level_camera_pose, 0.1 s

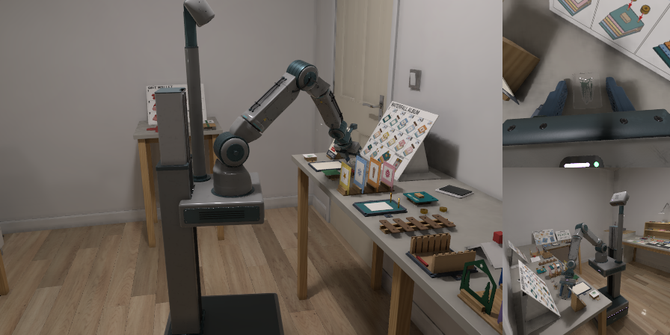R 464 545 1879, 45 76 46, 72 0 -70, 56. Base. Camera 564, -1 29 96, 100 3 0
R616636720545576546572500430056 B500500500

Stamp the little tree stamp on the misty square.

R616632719547576545570500428056
